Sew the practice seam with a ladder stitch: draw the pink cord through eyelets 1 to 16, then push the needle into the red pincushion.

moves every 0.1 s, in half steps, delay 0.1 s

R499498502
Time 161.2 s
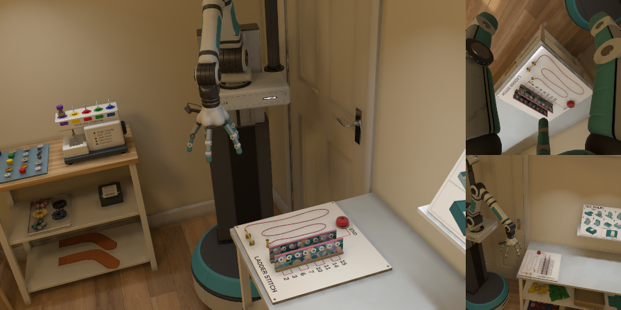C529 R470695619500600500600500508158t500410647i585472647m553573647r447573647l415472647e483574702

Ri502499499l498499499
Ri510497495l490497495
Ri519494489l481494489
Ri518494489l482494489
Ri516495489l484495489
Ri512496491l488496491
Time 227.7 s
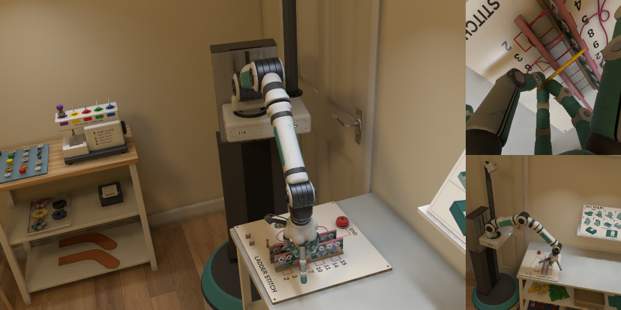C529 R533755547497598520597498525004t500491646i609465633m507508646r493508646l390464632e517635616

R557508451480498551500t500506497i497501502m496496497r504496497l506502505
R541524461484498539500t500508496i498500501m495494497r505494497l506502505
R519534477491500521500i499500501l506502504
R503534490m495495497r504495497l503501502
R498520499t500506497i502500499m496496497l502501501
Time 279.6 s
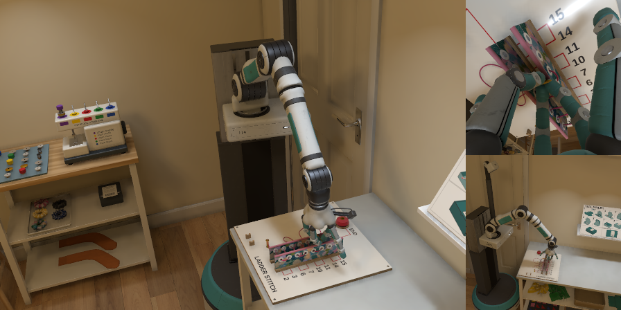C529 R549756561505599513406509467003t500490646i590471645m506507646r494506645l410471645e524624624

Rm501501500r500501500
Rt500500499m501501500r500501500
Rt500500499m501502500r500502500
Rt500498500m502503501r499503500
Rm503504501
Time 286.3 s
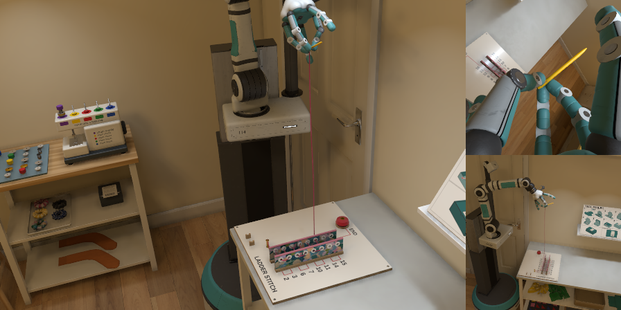C529 R545602576519572434404500471005t500491646i592470644m507509646r493508646l409470644e498585709

R491562518521500506500
R488594528533500511500
R485614534538500513500
R484622536540500511500i501500500l499500499
R484626536537502509500
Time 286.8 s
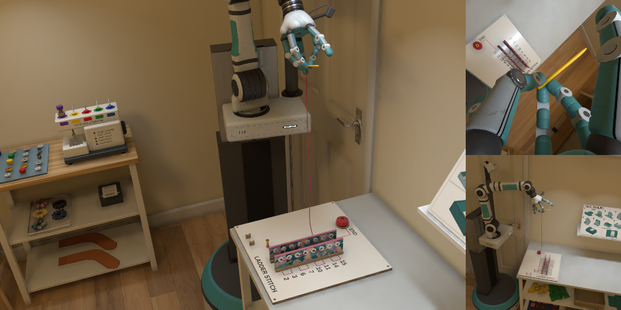C529 R543621583514586452404499471005t500491646i592470644m507509646r493508646l409470644e499585707

R484628536531502509500
R484628536528500510500
R484628536527500508500i501500499l499500500
R485630532523500506500
R488630528518500504500
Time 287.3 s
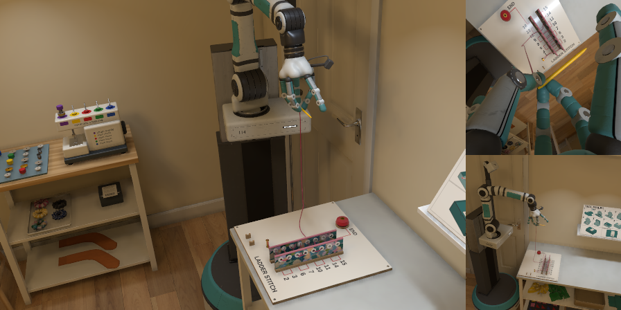C529 R539658594505598479404499472005t500491646i593470644m507509646r493508646l408470643e501584701

R490632525513500503500
R491632524510500500500
R496630518505500497500
R504628511502500491500
R511626506498500486500
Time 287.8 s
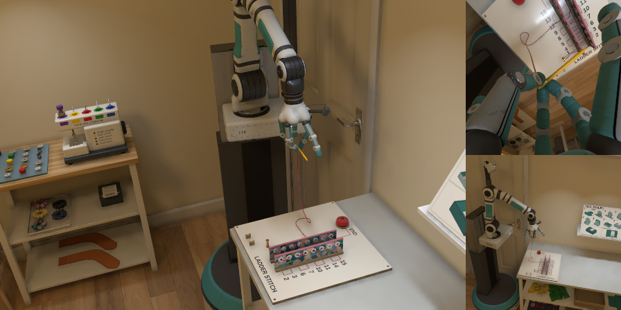C529 R537695600504600491404502472005t500491646i594470643m507509646r493508646l407470643e505584690

R513626503497502482500
R514620498495504481500
R514610498497502482500
R514598498495502483500
R511584496496502486500
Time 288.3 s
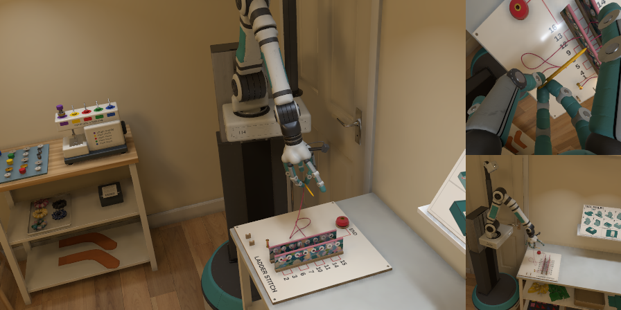C529 R542730601519598490405516473005t500491646i594470643m507509646r493508646l407470643e511589668

R508572493496502489500
R507566491497502490500
R508568481
R510570472497500498500
R507560478
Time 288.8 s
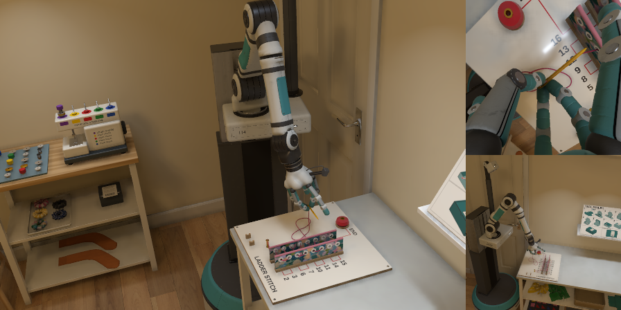C529 R545752598527595488406524475005t500491646i594470643m507509646r493508646l407470643e516600647

R502542488
R498518496
R498502499
R499498502
hold
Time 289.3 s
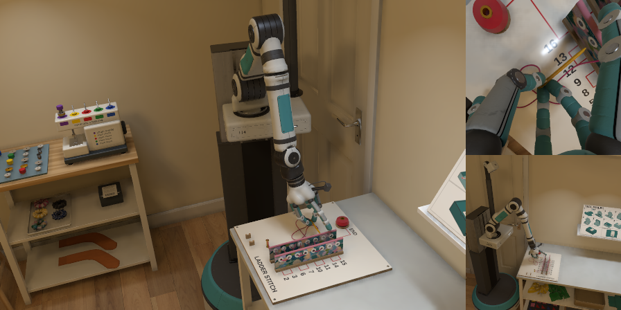C529 R546762594528595487406524475004t500491646i594470643m507509646r493509646l407470643e519607638

hold
Ri499500501
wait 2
R503500492497502498500
R505504484492504497500
R506506479491504498500
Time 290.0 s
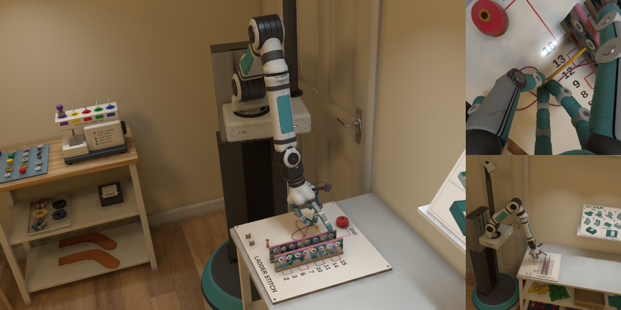C529 R547762593529595485406524475004t500491646i593470644m507509646r493509646l407470643e519607638

R505506478491502498500
R506504474491500498500
R508504468491500498500
R506502469494500498500
R506500474497500498500
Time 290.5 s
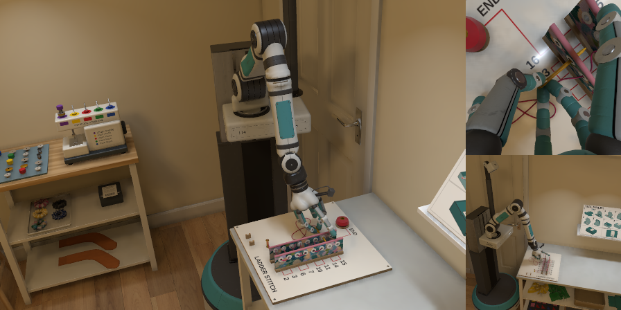C529 R549764585530593477406524474004t500491646i593470644m507509646r493509646l407470643e520610635

R506498477
R505498481
R500498490
hold
hold
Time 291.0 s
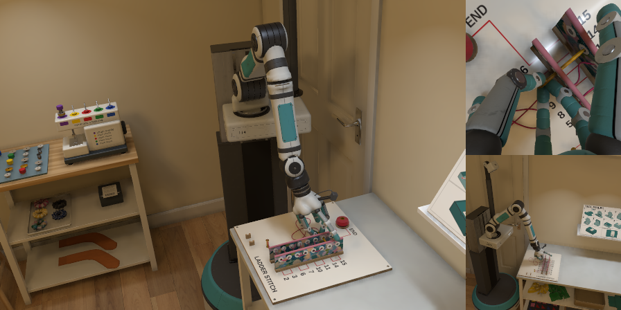C529 R551764580531592477407524474004t500491646i593470644m507509646r493509646l407470643e520613633

hold
Rt500504498i503499498l498499499
Rt500500499i510497494m499500499r501500499l491497494
R499498502t500495501i513496491m501503500r498503500l485495490
Rt500494501i512496491m502504500r498504500l485495489
Rt500495501i510497492l488496491
Ri508497493
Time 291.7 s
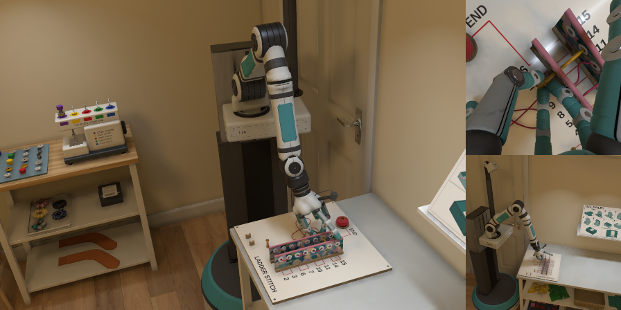C529 R551764580531592476407524474010t500487646i605466636m508511646r492511646l394466635e520612633

R499498502
hold
hold
hold
R494498511
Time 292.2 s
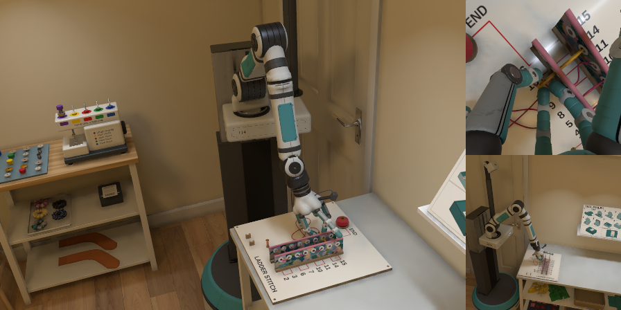C529 R551764580531592476407524474015t500484647i612463629m509513647r491512646l387463629e521612633

R489498527
R493498535500508500500
R502498532501520498500
R511498522500528497500
R513498506500530497500
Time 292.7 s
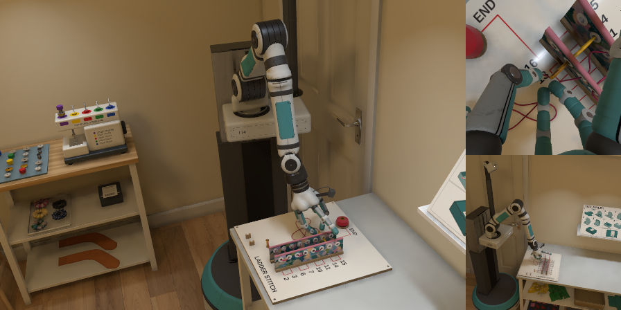C529 R550764585529592475405525481015t500484647i613463629m509513647r491513646l387463629e521611635

R515496491501524498500
R513496477500512500500
R508498471
R507498472
R506498477
